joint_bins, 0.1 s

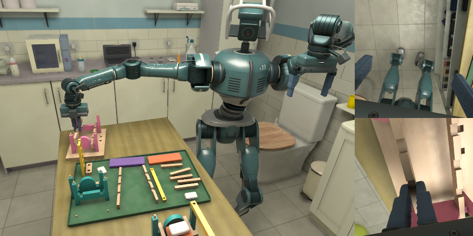R joints 90 106 -98 51 -85 84 -60, 139 -787 100, 0 0 -100, -9 100 0, 9. L joints 135 12 -112 66 -46 99 -131, 477 62 406, 0 0 -100, 0 -100 0, 110. Torso joints 407. Base. Camera 1202 -458 691, -88 11 -45, 11 99 4

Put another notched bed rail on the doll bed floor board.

128 127 124 128 130 125 130 0 128 128 128 128 128 128 128 255 128 128 128 128
